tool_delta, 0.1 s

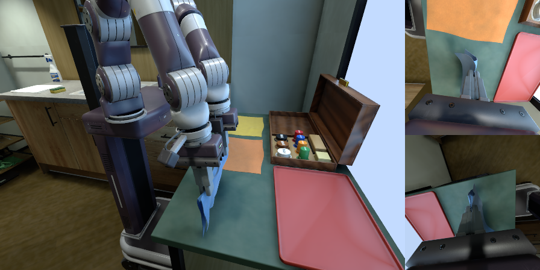R -3 301 332, 14 99 -5, -94 15 31, 3. L 51 301 492, 13 99 -3, 94 -13 -31, 2. Base. Camera 431, -2 45 89, 100 4 0

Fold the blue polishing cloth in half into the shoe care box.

R494498482505500500502 L506502482495500500498 B500500500
